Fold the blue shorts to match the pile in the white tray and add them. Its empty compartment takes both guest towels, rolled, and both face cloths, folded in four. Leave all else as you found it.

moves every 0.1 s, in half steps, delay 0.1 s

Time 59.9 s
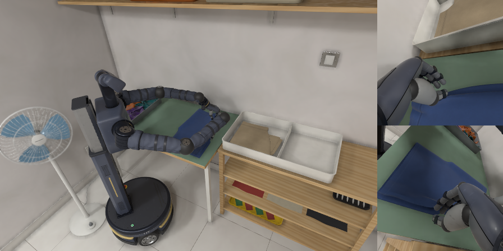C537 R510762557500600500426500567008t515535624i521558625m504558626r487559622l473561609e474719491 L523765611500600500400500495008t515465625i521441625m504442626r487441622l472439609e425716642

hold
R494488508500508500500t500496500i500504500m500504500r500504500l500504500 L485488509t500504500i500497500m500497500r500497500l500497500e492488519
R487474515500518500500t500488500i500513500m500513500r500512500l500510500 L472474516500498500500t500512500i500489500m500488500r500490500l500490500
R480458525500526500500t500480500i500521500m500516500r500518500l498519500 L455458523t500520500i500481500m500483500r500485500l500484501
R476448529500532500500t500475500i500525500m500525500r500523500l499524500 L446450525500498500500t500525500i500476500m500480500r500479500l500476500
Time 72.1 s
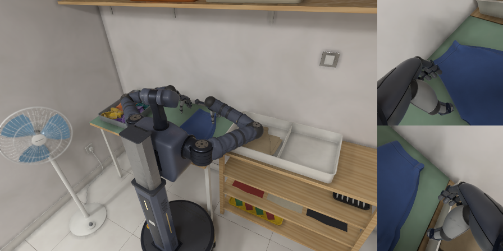C537 R521739579500600500545500589068t515505625i521588625m504588626r487589622l473591609e567707500 L469739616500600500432500427069t515495625i521411626m504412626r487411621l472409609e374704601

R502498499 L502500499 B500500518
R504498499500502500500 B500500511
L502498499
hold
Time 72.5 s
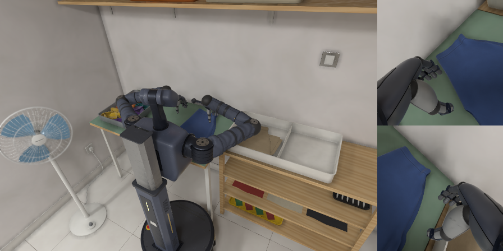C537 R516739583500600500542500591068t515505625i521588625m504588626r487589622l473591609e566707507 L463739617500600500435500424069t515495625i521411626m504412626r487411621l472409609e367704597

R500500498
L500500500
hold
hold
E493498
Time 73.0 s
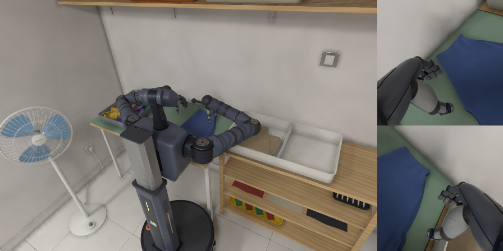C537 R516739583500600500542500591068t515505625i521588625m504588626r487589622l473591609e566707507 L463739617500600500435500424069t515495625i521411626m504412626r487411621l472409609e367704597

E472491
E447483
E431477
E437479
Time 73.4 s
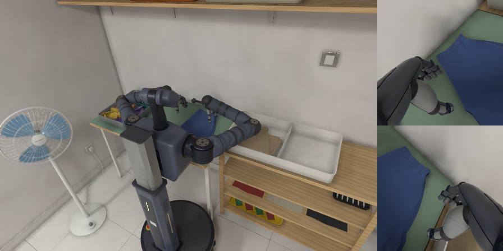C537 R516739583500600500542500591068t515505625i521588625m504588626r487589622l473591609e566707507 L463739617500600500435500424069t515495625i521411626m504412626r487411621l472409609e367704597

hold
hold
hold
hold
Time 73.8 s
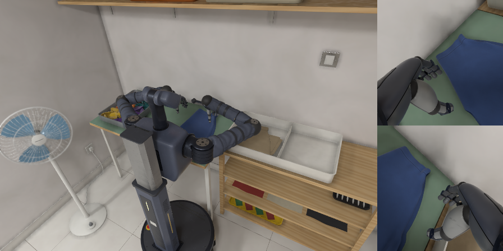C537 R516739583500600500542500591068t515505625i521588625m504588626r487589622l473591609e566707507 L463739617500600500435500424069t515495625i521411626m504412626r487411621l472409609e367704597

hold
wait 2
R498510501 L500510500
R496524505501500502500 L499524503500498500500
R494538506502500503500 L500538504500496500500
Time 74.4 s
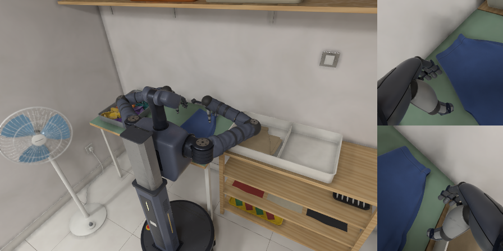C537 R516741583500600501542500591068t515505625i521588625m504588626r487589622l473591609e566707507 L463741617500600500435500424069t515495625i521411626m504412626r487411621l472409609e367704597

R495546508503500505500 L502546506502494499500
R495550508503500505500 L500550504502494499500
R494550506502500503500 L502550503502494499500
R494548506502500503500 L500548504502494499500
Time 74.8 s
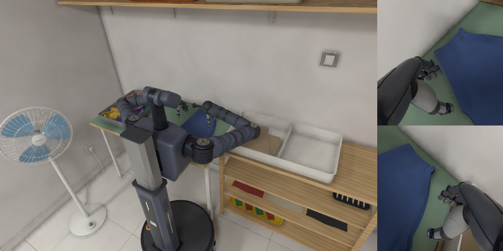C537 R515751585496600502542499591068t515505625i521588625m504588626r487589622l473591609e566713506 L464751618500600500438501421069t515495625i521411626m504412626r487411621l472409609e367708597

R496548505505500504500 L499548503500494500500
R498550504505500504500e501524490 L499550503500494500500
R497550502502500503500 L501550502502494499500
R498550501502500503500 L501548502502494499500
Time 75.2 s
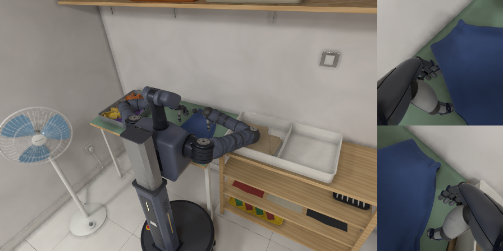C537 R514763586493600505542498591068t515505625i521588625m504588626r487589622l473591609e565721505 L464763619501600501443501418069t515495625i521411626m504412626r487411621l472409609e368713597

R498548501503500505500 L500548500502496499500e504512500
R502550499 L500548500
R502548499 L500546500500498500500
R500538500 L499538498
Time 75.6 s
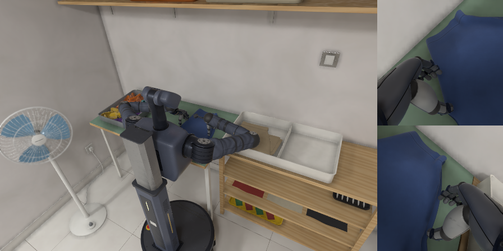C537 R514772586491599506542498591068t515505625i521588625m504588626r487589622l473591609e565726503 L464772619501600502444502417069t515495625i521411626m504412626r487411621l472409609e368716597

R497526499 L500526500
R499512498 L500514500t500501500m500501500r500503500l500502500
Lt500495500i500503500m500502500r500506500l500505500
Lt501489500i500506500m500504499
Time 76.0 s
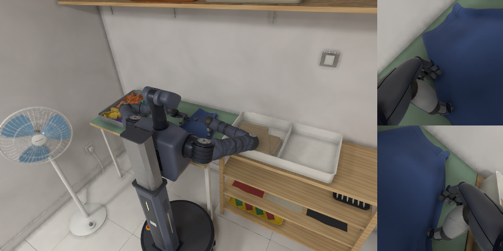C537 R513777586491599506542498591068t515505625i521588625m504588626r487589622l473591609e564729502 L464777619501600502445502417069t515496625i521411626m504412626r487412621l472411609e369718596

R500500500 Lt501486499i500507500m500504499
Lt500491499i500506499m500505499r500504500l500503500
Li500505499m500506500r500507500l500507500
Li500504500m500507500r500509500l500508500
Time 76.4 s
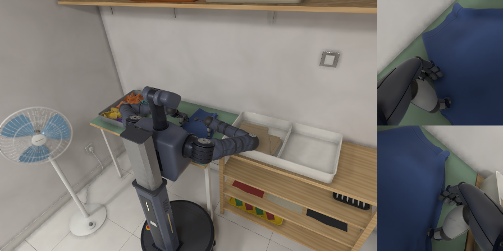C537 R513777586491599506542498591068t515505625i521588625m504588626r487589622l473591609e564729502 L464777619501600502445502417049t516483624i521420625m504417625r487418621l472416609e369718596

R500502500 Lt500501500r500507500l500507500
R500504500 L500502500i500502500m500504500r500505500l500505500
R500508500 Lr500504500l500504500
R498508501 L500502500m500502500
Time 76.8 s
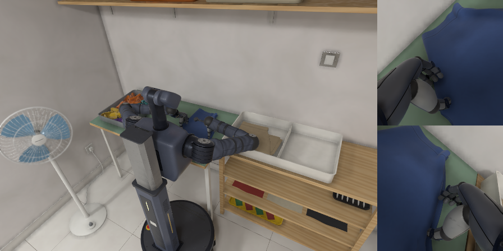C537 R514778586491599506542498591068t515505625i521588625m504588626r487589622l473591609e564729502 L464777619501600502445502417045t515483624i521423625m504423625r487427621l472425609e369718596

R498508501 L499502498i500501500
R500508500 L499504498m500502500r500501500
R500508500 Ll500501500
Lr500501500
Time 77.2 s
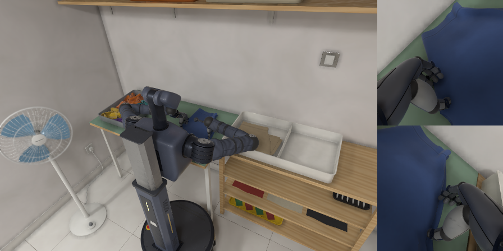C537 R513778586491599506542498591069t515505624i521588625m504588626r487589622l473591609e564730502 L464777619501600502445502417044t515483624i521424625m504425625r487429621l472427609e369719596

L501504502
R499508498m500501500 Ll501501500
L500504500
hold
L500506500
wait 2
